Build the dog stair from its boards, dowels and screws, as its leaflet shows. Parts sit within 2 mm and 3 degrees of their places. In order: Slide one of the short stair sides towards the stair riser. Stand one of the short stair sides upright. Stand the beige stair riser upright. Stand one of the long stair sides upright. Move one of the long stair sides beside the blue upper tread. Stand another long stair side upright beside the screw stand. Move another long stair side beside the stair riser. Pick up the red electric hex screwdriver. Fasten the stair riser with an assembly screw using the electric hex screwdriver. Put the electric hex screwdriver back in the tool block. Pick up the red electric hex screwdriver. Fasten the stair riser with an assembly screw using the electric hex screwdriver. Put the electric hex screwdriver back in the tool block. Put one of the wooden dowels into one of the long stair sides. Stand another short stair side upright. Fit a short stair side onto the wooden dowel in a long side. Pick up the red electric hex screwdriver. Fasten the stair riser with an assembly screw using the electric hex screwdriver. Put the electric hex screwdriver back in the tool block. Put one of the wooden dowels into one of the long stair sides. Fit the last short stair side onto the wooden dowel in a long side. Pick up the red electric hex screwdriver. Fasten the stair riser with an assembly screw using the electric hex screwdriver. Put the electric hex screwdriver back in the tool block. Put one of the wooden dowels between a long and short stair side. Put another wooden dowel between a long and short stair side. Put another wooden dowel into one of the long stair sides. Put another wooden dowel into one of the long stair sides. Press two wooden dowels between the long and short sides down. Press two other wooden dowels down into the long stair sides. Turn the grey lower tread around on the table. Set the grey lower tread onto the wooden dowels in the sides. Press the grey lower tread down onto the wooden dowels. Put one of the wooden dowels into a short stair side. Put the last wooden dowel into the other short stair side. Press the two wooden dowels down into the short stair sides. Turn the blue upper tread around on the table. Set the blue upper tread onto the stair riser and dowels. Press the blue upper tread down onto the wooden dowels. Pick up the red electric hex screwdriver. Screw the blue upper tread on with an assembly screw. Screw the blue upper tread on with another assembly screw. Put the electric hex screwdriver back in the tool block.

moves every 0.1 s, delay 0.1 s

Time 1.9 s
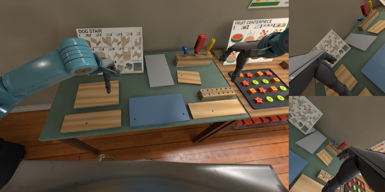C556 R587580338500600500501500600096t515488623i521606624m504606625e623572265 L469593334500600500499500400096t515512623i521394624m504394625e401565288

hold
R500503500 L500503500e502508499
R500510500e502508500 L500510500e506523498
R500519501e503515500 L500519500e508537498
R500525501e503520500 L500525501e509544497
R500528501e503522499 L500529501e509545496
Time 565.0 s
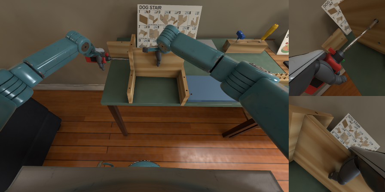C556 R524607381500600502504498600011t516523624i521549625m505550625e574560302 L444616382500600494493494400000t520476626i520463602m505466591e412561295

hold
L506498501
L507498501
L508498500
L508498500
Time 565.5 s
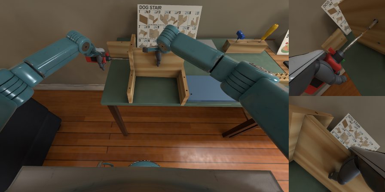C556 R524607381500600502504498600011t516523624i521549625m505550625e574560303 L445616382500600494494494400000t520476626i520463602m505466591e412561295

hold
L508498501
hold
L508498501
L508498500
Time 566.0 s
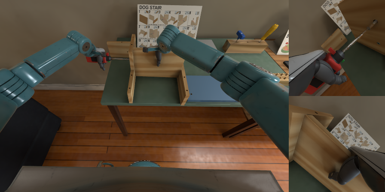C556 R524607381500600502504498600011t516523624i521549625m505550625e574560302 L445616382500600494494494400000t520476626i520463602m505466591e412561295

L509498500
hold
hold
L508497501
hold
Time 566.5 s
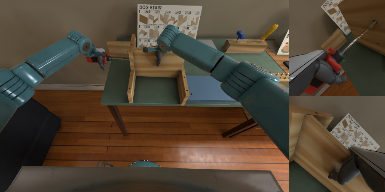C556 R524607381500600502504498600011t516523624i521549625m505550625e574560302 L446616382500600494494494400000t520476626i520463602m505466591e412561295

hold
hold
hold
hold
hold
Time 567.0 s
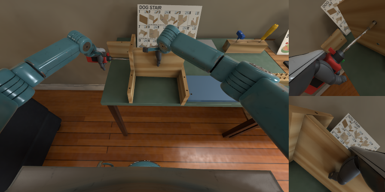C556 R524607381500600502504498600011t516523624i521549625m505550625e574560302 L446616382500600494494494400000t520476626i520463602m505466591e412561296

hold
hold
hold
hold
hold
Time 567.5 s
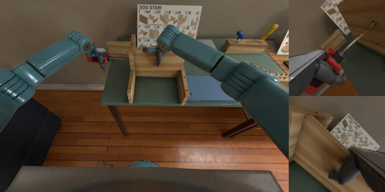C556 R524607381500600502504498600011t516523624i521549625m505550625e574560302 L446616382500600494493494400000t520476626i520463602m505466591e412561296

hold
hold
hold
hold
hold
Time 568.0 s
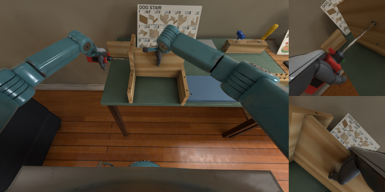C556 R524607381500600502504498600011t516523624i521549625m505550625e574560302 L446616382500600494493494400000t520476626i520463602m505466591e413561296

hold
hold
hold
hold
Rt505545479i496470482m501484490
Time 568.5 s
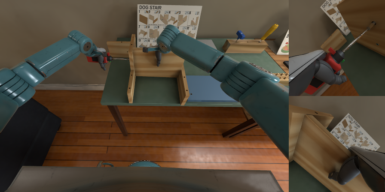C556 R524607381500600502504498600011t516523624i521549625m505550625e574560302 L446616382500600494493494400000t520476626i520463602m505466591e413561296

hold
hold
hold
hold
hold
